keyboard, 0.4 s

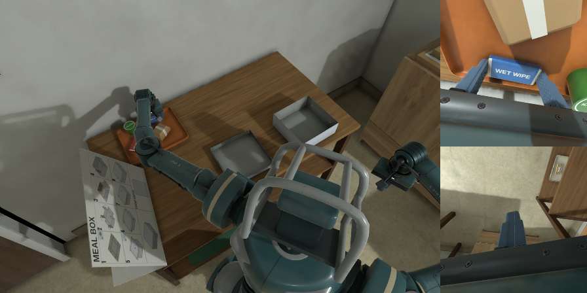R 476 937 424, 0 100 1, -78 0 62, 0. L -401 1056 866, -11 97 23, -88 1 -47, 79. Base. Camera 1075, -6 83 55, 100 8 0

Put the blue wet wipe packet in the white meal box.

L> r24 x10
